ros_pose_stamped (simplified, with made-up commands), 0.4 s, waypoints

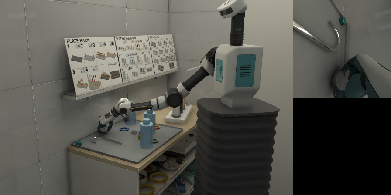R 654 -394 26, 17 -47 -87, 94 34 0, 27, tips 15 17 124, 16 75 125, 6 44 68, -10 40 61, -21 39 55. Base. Camera 648 1326 654, -15 -96 -24, -99 15 0
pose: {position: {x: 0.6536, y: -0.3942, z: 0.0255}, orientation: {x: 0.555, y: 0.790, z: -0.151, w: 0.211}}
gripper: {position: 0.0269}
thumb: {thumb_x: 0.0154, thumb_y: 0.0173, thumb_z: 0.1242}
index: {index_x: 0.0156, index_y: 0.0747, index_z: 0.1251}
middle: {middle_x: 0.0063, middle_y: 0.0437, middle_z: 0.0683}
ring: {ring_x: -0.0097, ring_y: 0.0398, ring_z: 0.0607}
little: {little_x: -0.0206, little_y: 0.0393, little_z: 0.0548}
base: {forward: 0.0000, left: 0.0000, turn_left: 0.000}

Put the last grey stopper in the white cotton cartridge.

pose: {position: {x: 0.6498, y: -0.3890, z: 0.0533}, orientation: {x: 0.551, y: 0.793, z: -0.150, w: 0.213}}
gripper: {position: 0.0126}
thumb: {thumb_x: 0.0162, thumb_y: 0.0288, thumb_z: 0.1225}
index: {index_x: 0.0166, index_y: 0.0639, index_z: 0.1232}
middle: {middle_x: 0.0063, middle_y: 0.0437, middle_z: 0.0644}
ring: {ring_x: -0.0096, ring_y: 0.0408, ring_z: 0.0568}
little: {little_x: -0.0206, little_y: 0.0393, little_z: 0.0523}
base: {forward: 0.0001, left: 0.0000, turn_left: 0.001}
